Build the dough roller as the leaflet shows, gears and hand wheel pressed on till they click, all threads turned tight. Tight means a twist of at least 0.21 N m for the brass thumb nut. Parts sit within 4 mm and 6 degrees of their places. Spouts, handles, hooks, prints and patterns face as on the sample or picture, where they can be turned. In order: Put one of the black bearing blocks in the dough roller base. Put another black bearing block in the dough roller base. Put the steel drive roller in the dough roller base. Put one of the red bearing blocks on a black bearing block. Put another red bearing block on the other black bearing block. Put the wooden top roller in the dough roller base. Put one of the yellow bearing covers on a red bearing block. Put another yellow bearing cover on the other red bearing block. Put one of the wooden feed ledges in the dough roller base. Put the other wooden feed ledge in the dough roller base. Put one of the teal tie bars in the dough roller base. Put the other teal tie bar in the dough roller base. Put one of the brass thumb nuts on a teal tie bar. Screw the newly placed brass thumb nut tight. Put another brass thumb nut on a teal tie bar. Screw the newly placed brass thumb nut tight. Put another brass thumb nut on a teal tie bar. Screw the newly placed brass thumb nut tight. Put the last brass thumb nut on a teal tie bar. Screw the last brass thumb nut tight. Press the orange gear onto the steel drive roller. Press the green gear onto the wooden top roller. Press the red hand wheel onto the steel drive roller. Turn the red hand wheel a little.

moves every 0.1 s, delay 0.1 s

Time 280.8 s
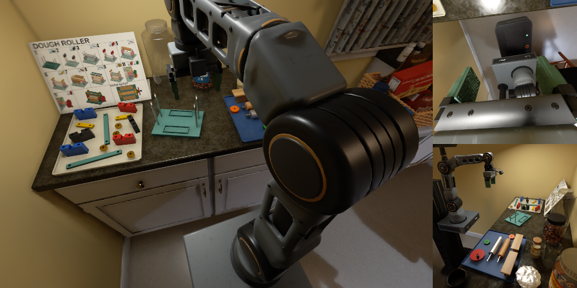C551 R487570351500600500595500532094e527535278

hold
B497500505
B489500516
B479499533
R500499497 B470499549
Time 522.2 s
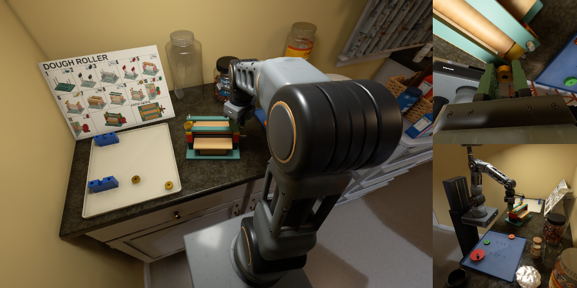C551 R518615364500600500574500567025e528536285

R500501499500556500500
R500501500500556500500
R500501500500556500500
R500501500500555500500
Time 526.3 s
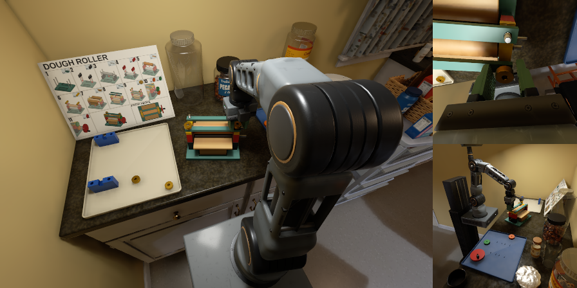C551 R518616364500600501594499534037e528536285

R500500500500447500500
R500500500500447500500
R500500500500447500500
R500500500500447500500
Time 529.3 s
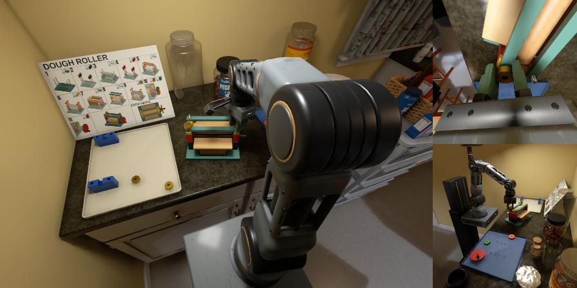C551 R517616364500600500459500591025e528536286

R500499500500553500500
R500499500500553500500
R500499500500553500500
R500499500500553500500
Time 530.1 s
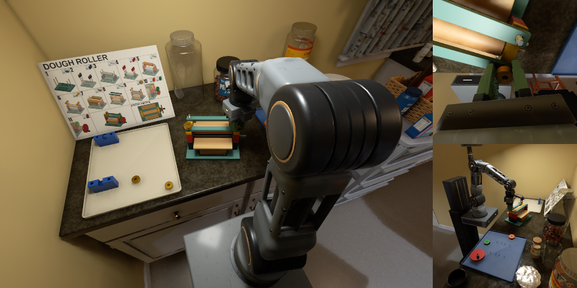C551 R517616364500600500591500541025e528536286

R500499500500553500500
R500499500500554500500
R500499500500554500500
R500499500500553500500
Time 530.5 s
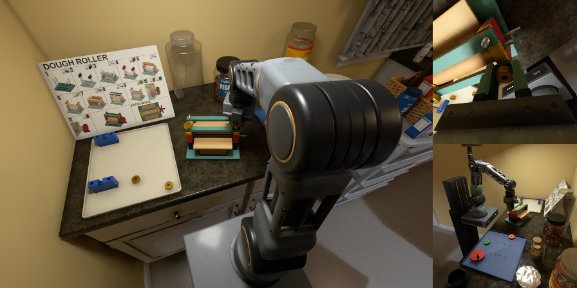C551 R517616364500600500593500463025e528536286

R500499500500553500500
R500499500500553500500
R500499500500553500500
R500499500500553500500
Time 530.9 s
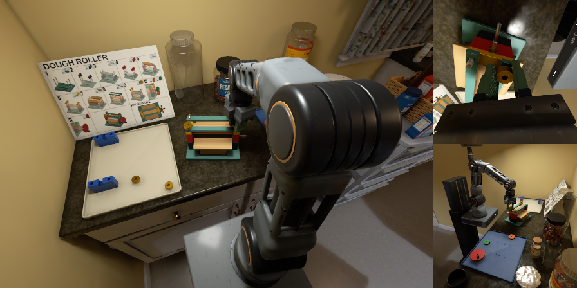C551 R517616364500600501539500408025e528536286

R500499500500553500500
R500499500500553500500
R500499500500553500500
R500499500500552500512
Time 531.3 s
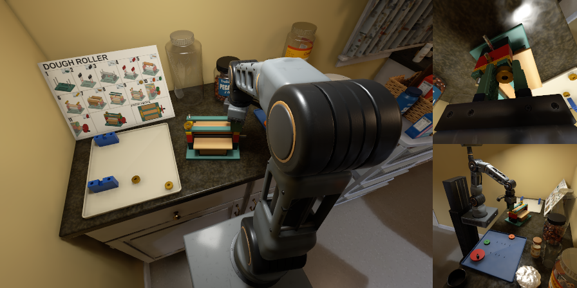C551 R517616364500600500463500407025e528536286

R500499500500548500500
R500499500500540500500
R500499500500524500500
hold
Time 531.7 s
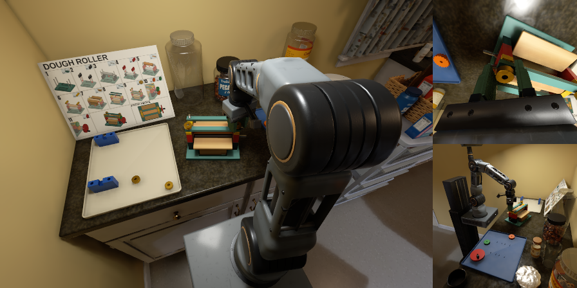C551 R517616364500600500412500453037e528536286

R500500500500501500500
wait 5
R500501500
hold
hold
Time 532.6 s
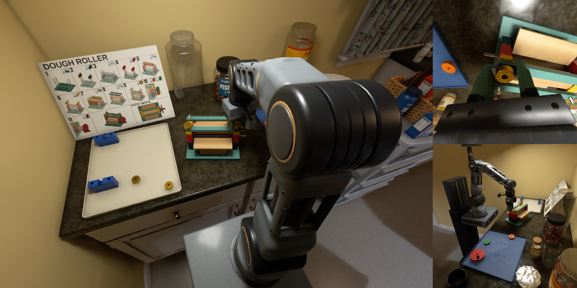C551 R517616364500600501409500460037e528536286

hold
R500500500500484500500
R500500500500466500500
R500499500500455500500
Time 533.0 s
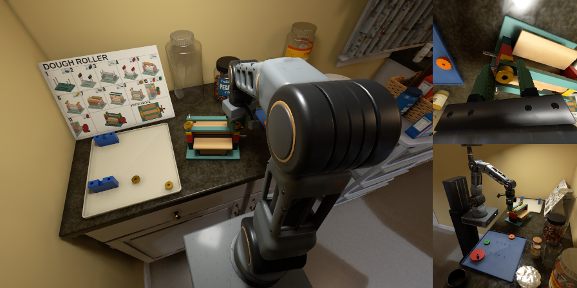C551 R517616364500600500416500445037e528536286

R500499500500450500500
R500500500500448500500
R500500500500447500500
R500500500500447500500
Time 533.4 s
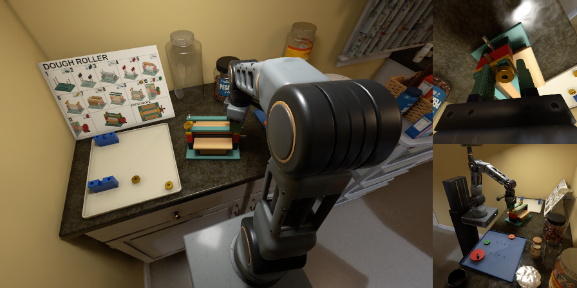C551 R517616364500600501475501403037e528536286

R500500500500447500500
R500500500500447500500
R500500500500447500500
R500500500500447500500
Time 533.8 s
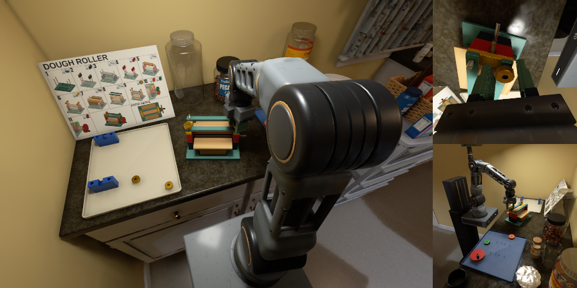C551 R517616364500600501551501414037e528536286

R500500500500447500500
R501500500500447500500
R501500500500447500500
R500500500500447500500
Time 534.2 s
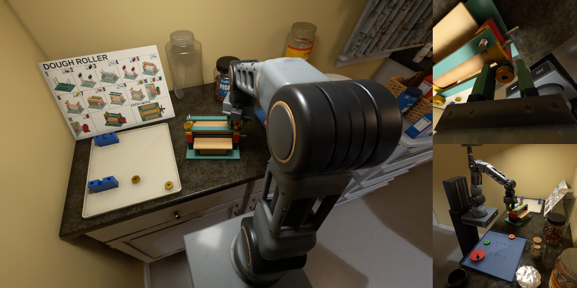C551 R518616364500600501597500476037e528536286

R500500500500447499500
R500500500500447499500
R500500500500447500500
R500500500500447500500
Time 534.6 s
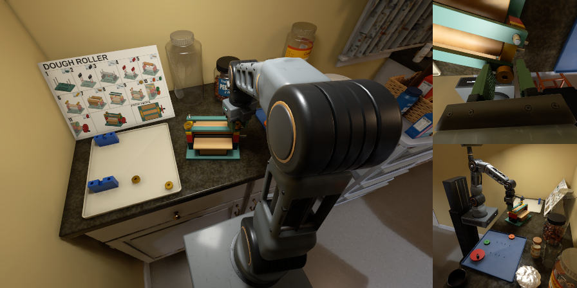C551 R517616364500600501585499552037e528536286

R500500500500447500500
R500500500500447500500
R500500500500447500500
R500500500500447500500
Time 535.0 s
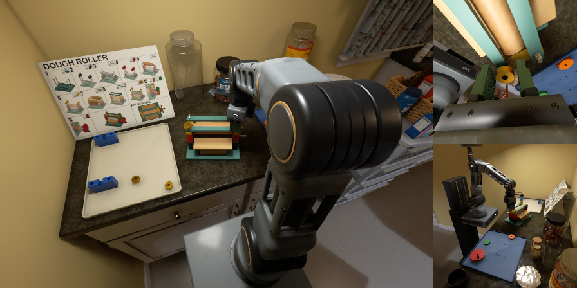C551 R517616364500600501523499597037e528536286

R500500500500447500500
R500500500500447500500
R500500500500447500500
R500499500500447500500
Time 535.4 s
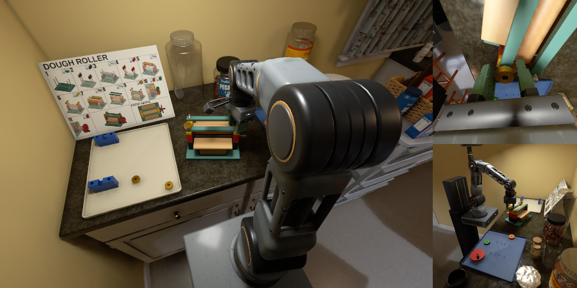C551 R517616364500600500439500579037e528536286

R500499500500448500463
R500500500501452500500
R500500500501460500500
R500500500500477500500
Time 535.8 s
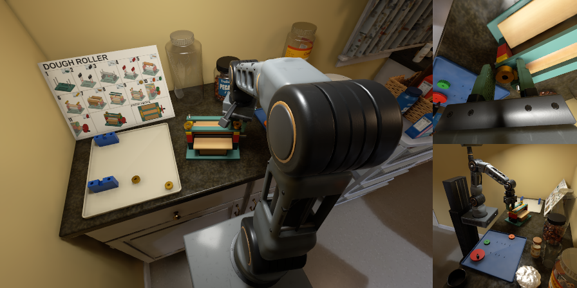C551 R517616364500600501404500528034e528536286

R500500500500492500500
hold
hold
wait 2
R500500500500516500500
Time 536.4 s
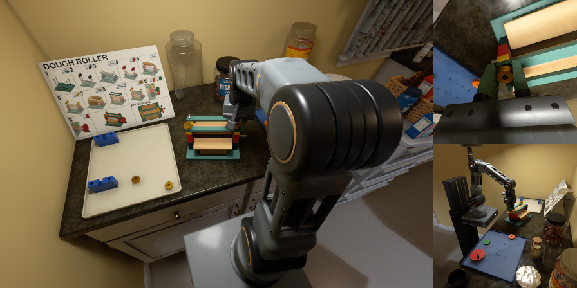C551 R517616364500600501401500515025e528536285

R500500500500534500500
R500500500500545500500
R500500500500550500500
R500500500500552500500
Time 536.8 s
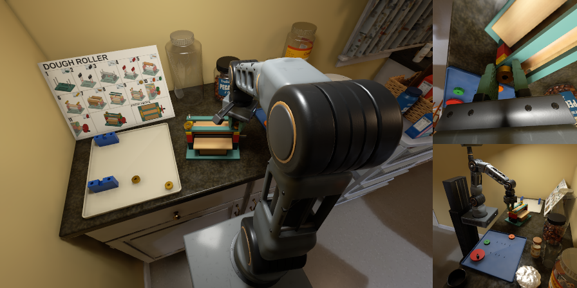C551 R517616364500600501427499569025e528536285

R500500500500553500500
R500500500500553500500
R500500500500553500500
R500500500500553500500
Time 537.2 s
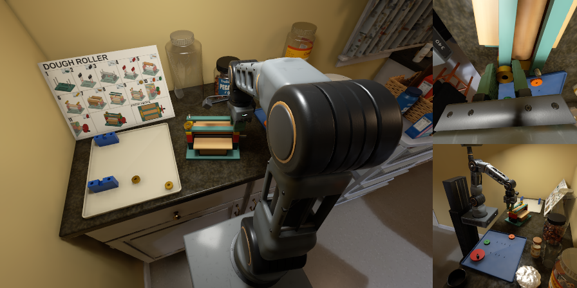C551 R517616364500600501487499599025e528536286

R500500500500553500500
R500500500500553501500
R500500500500553501500
R500500500500553500500
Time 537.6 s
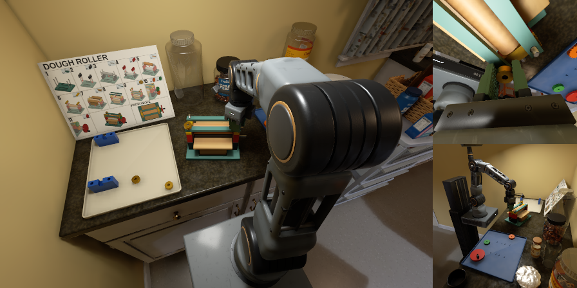C551 R517616364500600501561499579025e528536286

R500500500500553500500
R500500500500554500500
R500500500500554500500
R500500500500553500500
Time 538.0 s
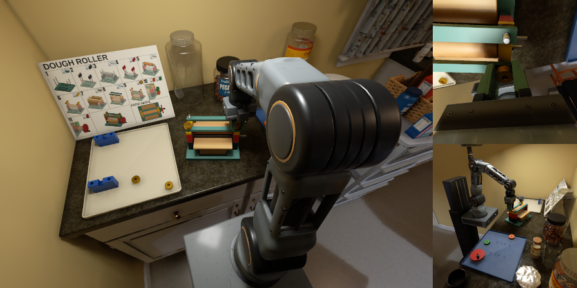C551 R517616364500600500599500511025e528536286

R500500500500553500500
R500501500500553500500
R500501500501553500500
R500501500501553500500
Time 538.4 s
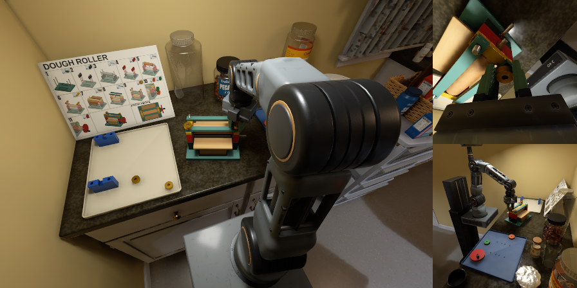C551 R517616364500600500578500438025e528536286

R500501500500553500500
R500501500500553500500
R500501500500553500500
R500501500500553500500
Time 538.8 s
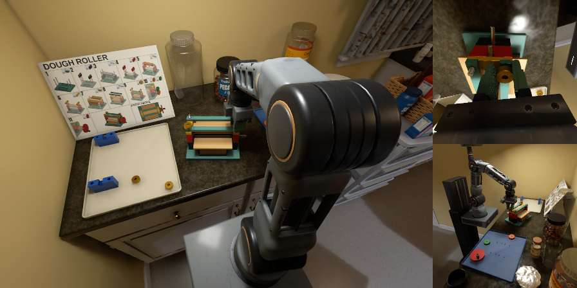C551 R517616364500600500501500400025e528536286

R500501500500553500500
R500501500500553500500
R500501500500553500512
R500501500500548500500
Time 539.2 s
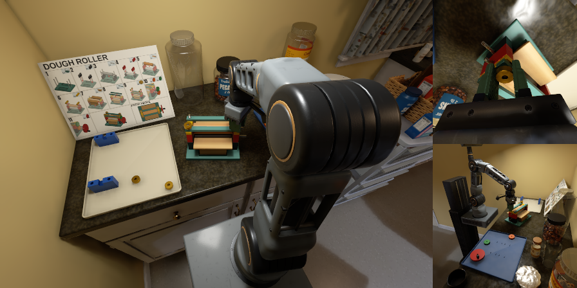C551 R517616364500600500437500422025e528536286

R500501500500540500500
R500501500500524500500
hold
hold
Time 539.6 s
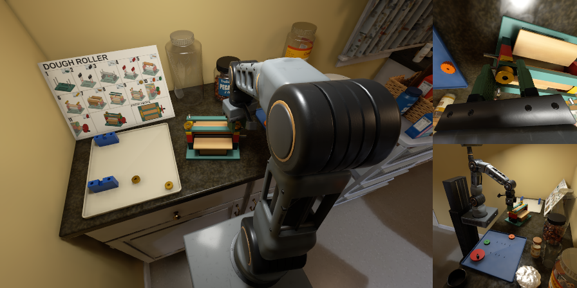C551 R517616364500600500408500460037e528536286

hold
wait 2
R500499500500484500500
R500498500500467500500
R500499500500455500500
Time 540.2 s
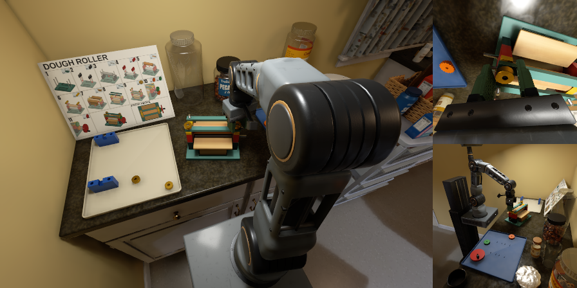C551 R517616364500600500412500452037e528536286

R500500500500450500500
R500500500500447500500
R500500500500447500500
R500500500500447500500
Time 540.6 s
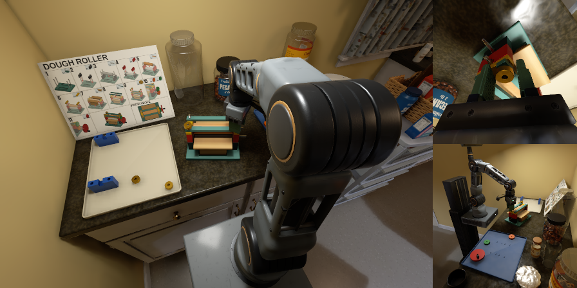C551 R517616364500600500466500406037e528536286

R500500501500447500500
R500500500500447500500
R500500500500447500500
R500500500500447500500
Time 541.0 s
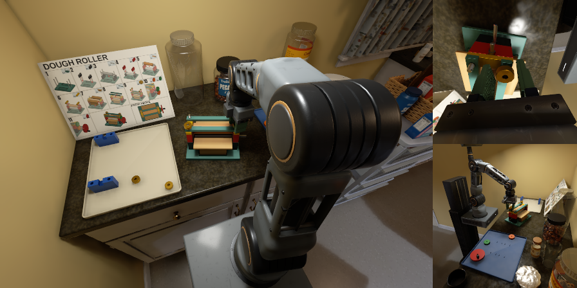C551 R517616364500600501542500409037e528536286

R500500500500447500500
R500500500500447500500
R500500500500447500500
R500500500500447500500
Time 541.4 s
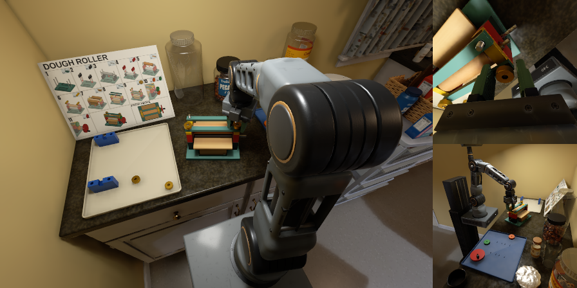C551 R517616364500600501594500466037e528536286

R500500500500447500500
R500500500500447500500
R500500500500447500500
R500500500500447499500
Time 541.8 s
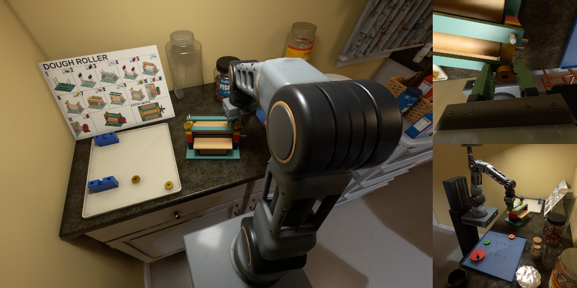C551 R517616364500600501590500543037e528536286

R500500500500447499500
R500500500500447500500
R500500500500447500500
R500500500500447500500
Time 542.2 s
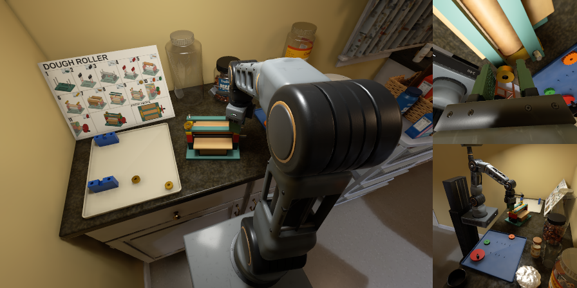C551 R517616364500600501533499594037e528536286

R500500500500447500500
R500500500500447500500
R500500500500447500500
R500500500500447500500
